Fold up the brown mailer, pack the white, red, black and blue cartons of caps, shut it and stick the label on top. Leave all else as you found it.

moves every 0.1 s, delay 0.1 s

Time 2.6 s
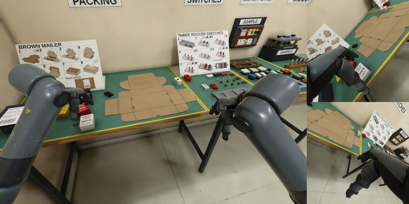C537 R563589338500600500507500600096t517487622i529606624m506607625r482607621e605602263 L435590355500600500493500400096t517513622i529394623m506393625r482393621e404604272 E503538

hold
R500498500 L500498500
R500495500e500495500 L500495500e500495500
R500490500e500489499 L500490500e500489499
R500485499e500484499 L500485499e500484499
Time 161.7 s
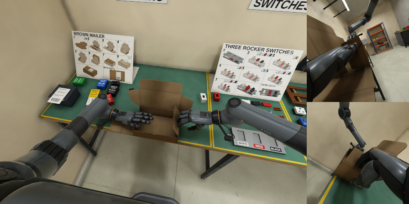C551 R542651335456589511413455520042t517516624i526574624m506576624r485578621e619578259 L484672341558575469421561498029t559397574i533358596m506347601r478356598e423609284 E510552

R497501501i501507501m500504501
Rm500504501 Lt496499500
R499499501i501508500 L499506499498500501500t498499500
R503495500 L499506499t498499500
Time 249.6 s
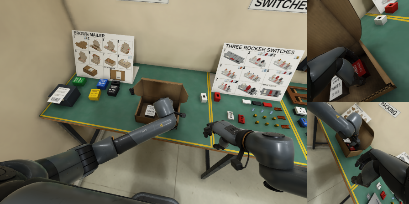C551 R562632308496600507461492592032t517522624i526571624m506571625r485572621e631542229 L525665361500600499478500402050t517488624i526421624m506421624r486458556e446615284 E510552

hold
L500500500
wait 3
Lt501492499i500504500m500503500
Lt500498500i500501500m500501500
Lt500501500i500499500m500499500
Lt500501500i500499500m500499500
Lt500502500i500498500m500498500
Lt500502500i500497500m500497500
Lt500506500i501493500m500492500r500501502
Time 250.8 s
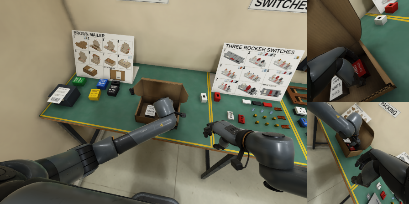C551 R562632308496600507461492592032t517522624i526571624m506571625r485572621e631542229 L525665361500600499478500402054t517490624i527419624m506420624r486458556e446615284 E510552

Li501493500m500490500r500501505
Lm500491500r500502507
Lm500494500r500502506
Li500499500r500501505
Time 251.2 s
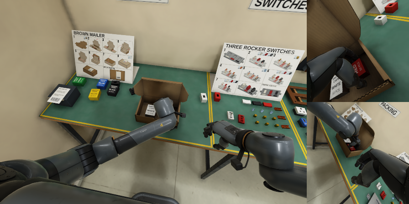C552 R562632308496600507461492592032t517522624i526571624m506571625r485572621e631542229 L525666361500600499478500402068t517495624i527412625m506410625r487459561e446615284 E510552

L499498500
L499493499m500500499
L498481497m500501500r500500501
L498469495m500503500
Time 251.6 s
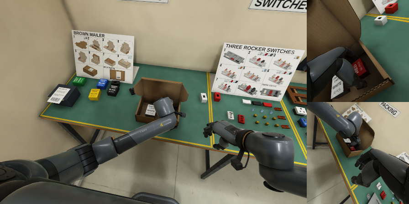C552 R562632308496600507461492592032t517522624i526571624m506571625r485572621e631542229 L525664361500600500478500402070t516496624i527411625m506408624r487460566e446615283 E510552

L496462490500499500500
L492463485500497500500
L483471484500493500500m500501500
L474480487499489501500e487503490
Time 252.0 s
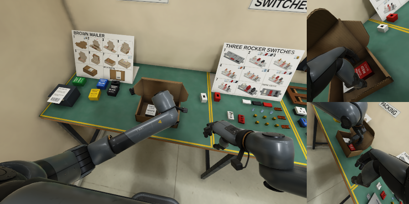C552 R562632308496600507461492592032t517522624i526571624m506571625r485572621e631542229 L522649357501600500480500402069t516496624i527411625m506410624r487460566e443615282 E510552

L466489493499485501500
L461494499500482500500
L459497500500481500500
L459497500500481501500
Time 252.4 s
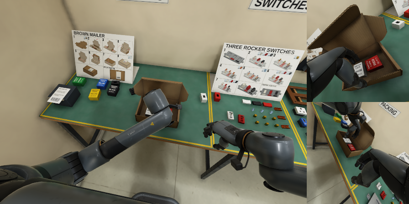C552 R562632308496600507461492592032t517522624i526571624m506571625r485572621e631542229 L509643354501600500501500400069t516496624i527411625m506411624r487460566e438617277 E510552

L460496500499480501500
L460496501499480501500e493501492
L460497501500481501500e492501493
L460498502500481501500e493501493
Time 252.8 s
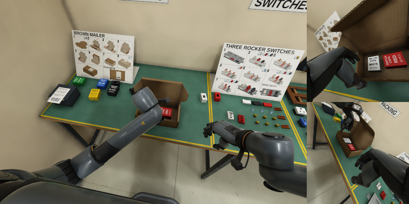C551 R562632308496600507461492592032t517522624i526571624m506571625r485572621e631542229 L489642355501600499533499406069t516496624i527411625m506411624r487460566e433618271 E510552

L460498505500481500500
L461500507500481500500
L462502510500481501500
L462503513500480501500
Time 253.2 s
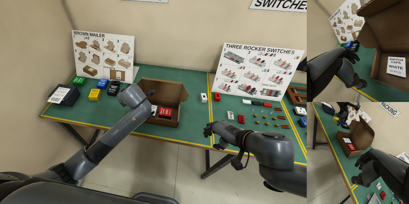C551 R562632308496600507461492592032t517522624i526571624m506571625r485572621e631542229 L474641357501600500556499417069t516496624i527411625m506411624r487460566e432618269 E510552

L462504513500480501500
L463504513500481501500e499497508
L463504513500481501500e498496510
L462504513500481500500
